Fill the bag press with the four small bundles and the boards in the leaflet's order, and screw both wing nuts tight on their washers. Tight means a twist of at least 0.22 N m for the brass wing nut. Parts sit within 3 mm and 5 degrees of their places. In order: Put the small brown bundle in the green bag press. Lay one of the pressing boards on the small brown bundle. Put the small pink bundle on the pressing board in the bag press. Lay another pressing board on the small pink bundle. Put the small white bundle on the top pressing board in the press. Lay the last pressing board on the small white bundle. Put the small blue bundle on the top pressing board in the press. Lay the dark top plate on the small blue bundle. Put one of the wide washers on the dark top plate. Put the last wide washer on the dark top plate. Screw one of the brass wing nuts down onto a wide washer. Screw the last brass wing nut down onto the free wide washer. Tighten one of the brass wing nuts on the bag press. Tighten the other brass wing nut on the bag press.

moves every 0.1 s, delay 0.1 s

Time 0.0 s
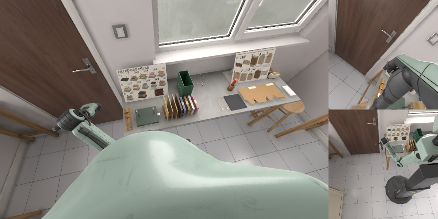C560 R396668327500600500474500597115t519487648i527625649m505626650r484626645e468659261 E485560

hold
B500500498
B500500492
B500500483
B500500475
R501500501 B500500467
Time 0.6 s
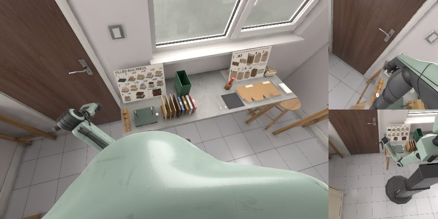C560 R396668327500600500474500597115t519487648i527625649m505626650r484626645e468659261 E485560

B500500460
B500500454
B500500449
R501500500 B500500443
B500500440
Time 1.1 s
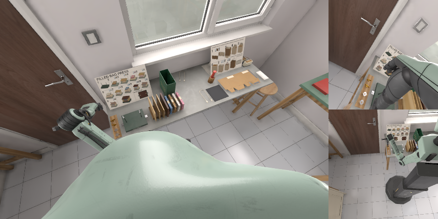C560 R396668327500600500474500597115t519487648i527625649m505626650r484626645e467659261 E485560

B500500437
B500500435
B500500434
B500500434
B500500436
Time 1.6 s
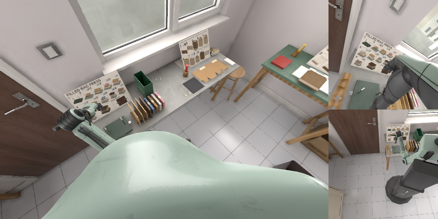C560 R396668327500600500474500597115t519487648i527625649m505626650r484626645e467659260 E485560

B500500438
B500500442
B500500446
B500500451
B500500457
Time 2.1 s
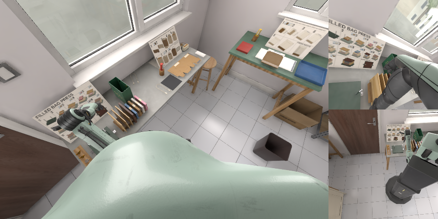C560 R396668327500600500474500597115t519487648i527625649m505626650r484626645e467659261 E485560

B500500464
B500500471
B500500478
B500500486
R499500499
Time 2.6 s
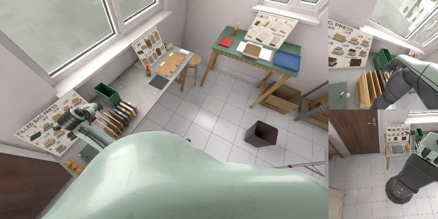C560 R396668327500600500474500597115t519487648i527625649m505626650r484626645e468659261 E485560

hold
hold
hold
hold
E502500
E518500
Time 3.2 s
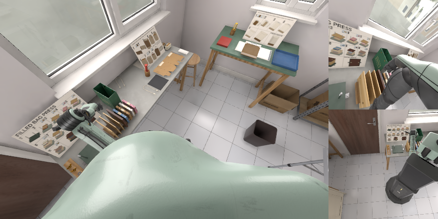C560 R396668327500600500474500597115t519487648i527625649m505626650r484626645e468659261 E485560

E546500
E580500
E609500
E626500
E626500
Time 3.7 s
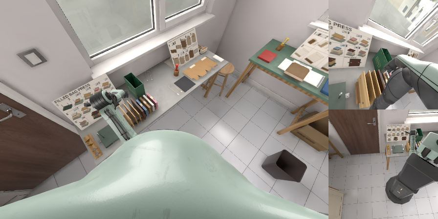C560 R437668358500600500510500600115t519487648i527625649m505626650r484626645e481659271 E506560

E610500
E580500
hold
hold
hold
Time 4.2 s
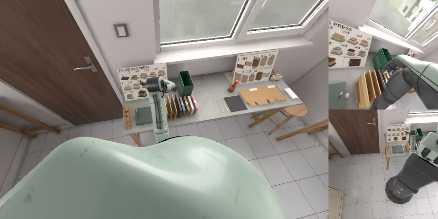C560 R503668373500600500555500584115t519487648i527625649m505626650r484626645e502659275 E534560

hold
hold
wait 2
R511502503496495502500
R522504507492490504500
R533506510490486507500
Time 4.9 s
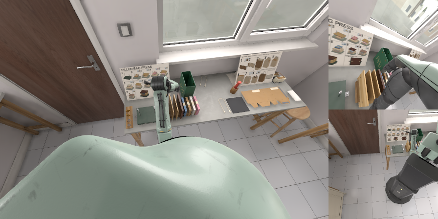C560 R508668374498600496551505586115t519487648i527625649m505626650r484626645e504659277 E534560

R539507512490483510500
R542509513493482513500
R545510512495482514500
R547512510500482516500
R549515509504483518500
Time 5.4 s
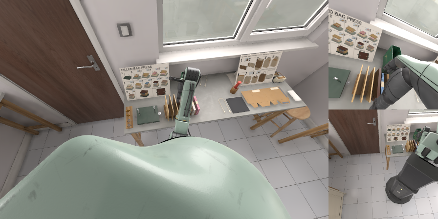C560 R529673380482596477517526595115t519487648i527625649m505626650r484626645e518653289 E534560

R548519507508486518500
R545520506512490518500
R536518504513494514500
R525513502511497510500
R513508500507499505500
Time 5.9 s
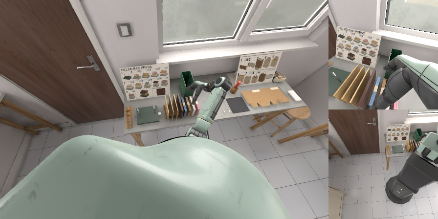C560 R550683384457589486489510599115t519487648i527625649m505626650r484626645e537647290 E534560

R504503500
hold
hold
hold
R500504500e500503500
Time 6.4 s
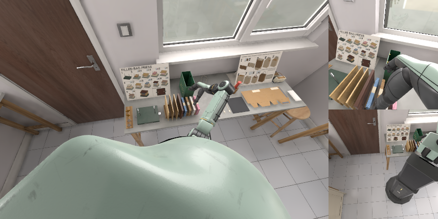C560 R553684384454588490488505599115t519487648i527625649m505626650r484626645e540647289 E534560

R500510500e500510500
R500518500e500517500
R500524500e500521500
R500525500e500521499
R500521500e500520500
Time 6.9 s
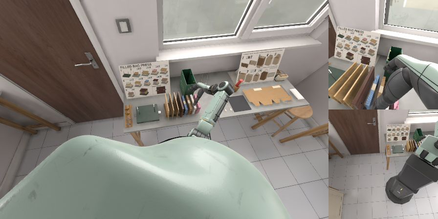C560 R553685384454588490489506599115t519487648i527625649m505626650r484626645e540646289 E534560

R500519500e500520500
R500518500e500520500
R500513500e501519501
hold
hold
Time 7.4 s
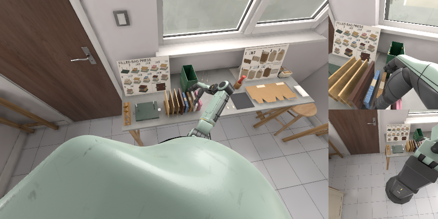C560 R552684384454588490489505599115t519487648i527625649m505626650r484626645e540647289 E534560

hold
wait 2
Ri500501500
Rt500494498i500507497m500503498r500501499
Rt498484492i500518490m500512493r500508496
Rt499477486i500524484m500522485r500517489
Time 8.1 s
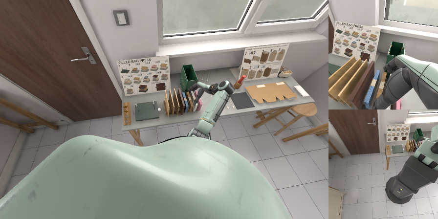C560 R553684384454588490489505599115t519486647i527626649m505626649r484626645e540647289 E534560

Rt504477482i500523482m500520484r500526481
Rt502485487i500515484m500517485r500518485
Rt500492492i500508491m500510491r500508492
Rt498497496i500504495r500505494
Ri500501498
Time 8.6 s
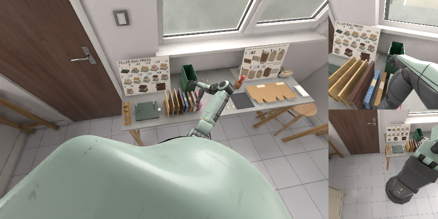C560 R553684384454588490489505599115t520457627i527655627m505655628r484652626e540647289 E534560

R500502501t500503501i500496504m500497503r500498503
R499507503t500507505i500492508m500493507r500492508
R499514506t500509509i500490510m500491509r500489511
R498519508t500511509i500494505m500490509r500495505
R498522509t500505505i500494504m500494504r500495504
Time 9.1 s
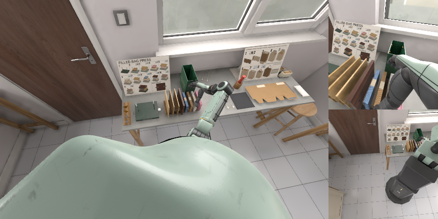C560 R552687385454588490489506599115t519462631i527648634m505649634r484648631e540647290 E534560

R498522508500500500500i500496503m500496503
R499521505
R499521503t500501500
R500519501t500502501
R500514501
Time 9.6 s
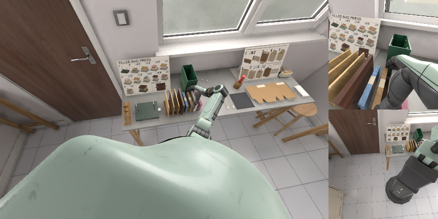C560 R551699389454588489488506599115t520468636i527642638m505642639r484643635e540645292 E534560

R500509501
R500504500
Rt500499499i500498501m500499500
Rt500501500i500499500
R500500500t500501500
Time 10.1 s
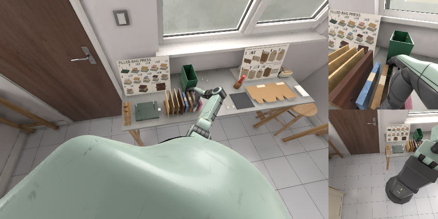C560 R551704389454588490488506599115t520470637i527641639m505642640r484643635e540645293 E534560

Rt500502501i500498502m500498502r500497502
Rt500505503i500495504m500495504r500494504
Rt500508505i500491506m500491506r500497502
Rt500509506i500499500m500495503r500502499
Rt500499499m500495503
Rt500500499i500496502m500500499r500499500
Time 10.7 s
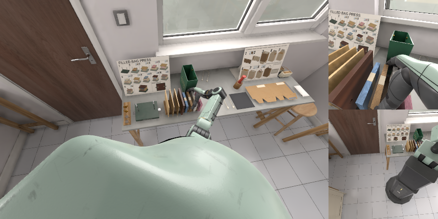C560 R551704389454588490488506599115t519475641i527638641m505634645r484640637e540645293 E534560

Rt500504500i500491504m500499500r500498501
Rt500510504i500489505m500498500
Rt500511504
Rt501512504i499491504m500497501r500499501
Ri499491504m500497501
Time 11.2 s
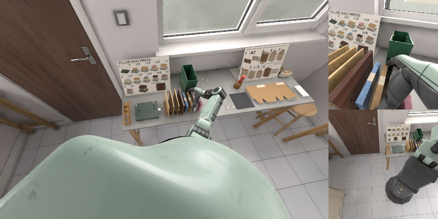C560 R551704389454588490488505599115t519477641i528635643m505631645r484639637e540645293 E534560

Ri499490504r500499501
Rt499508503i499488505r500498501
Ri499488505
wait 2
R499500501
R499498501
R500495500
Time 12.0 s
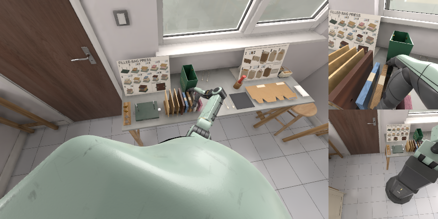C560 R551703389454588490488505599115t519478642i528637643m505628646r484637639e540645293 E534560

R500492500
R500484500
R500475500
R500465500t501508502r500499500
R500458499
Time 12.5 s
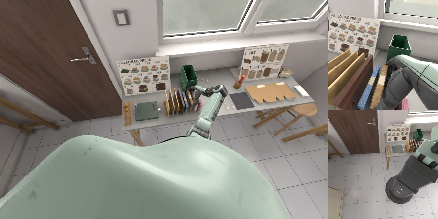C560 R551694389454588490489506599115t519479642i528638643m505628646r484637639e540646292 E534560

R496453499500500499500
R490452499500500497500
R478459497501499493500
R468469495502499489500
R461475494502500487500t499506502i499486505r500501500
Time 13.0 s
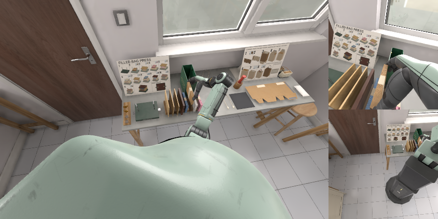C560 R545671388462592492489505599115t520479642i528638642m505628646r484636639e534648291 E534560

R454477493502500484500
R449480492502499481500
R448486492502499480500
R450492493503499481500
R452497492503499481500
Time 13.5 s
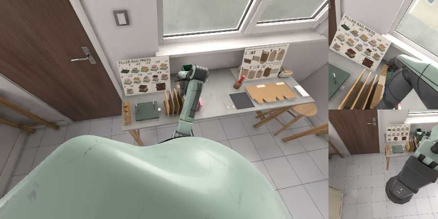C560 R521661384496600497491502600115t520478642i527637643m505628646r484637639e515654287 E534560

R454501492502499481500
R455505493502499481500
R457509494503500481500
R459512493504500480500
R458515492503499479500
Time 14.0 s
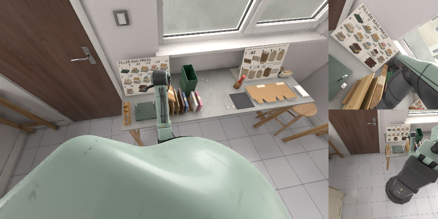C560 R500662380528596502491500600115t520478642i527637643m505628646r484637639e502657281 E534560

R457517493503499479500
R456519493503500479500
R455521493503500478500
R455520493504499477500i500486505r500499500
R458518493504499479500
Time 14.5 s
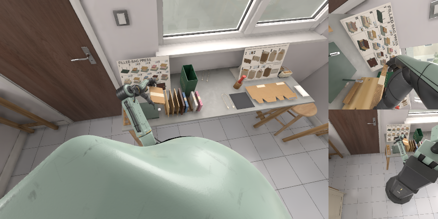C560 R477671376565576508491498600115t520478642i527637643m505628646r484637639e488658274 E534560

R461518493503500481500
R464519494502499484500
R468519495502499487500
R480515497501499493500
R491510498
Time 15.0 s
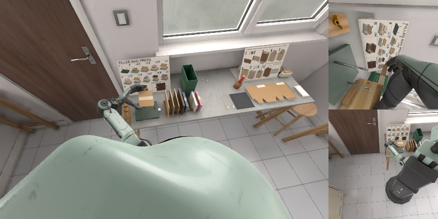C560 R457680373587548512489495599115t520478642i529636643m505628646r484636639e474653275 E534560

R498505499
hold
hold
hold
R500500500500501500500
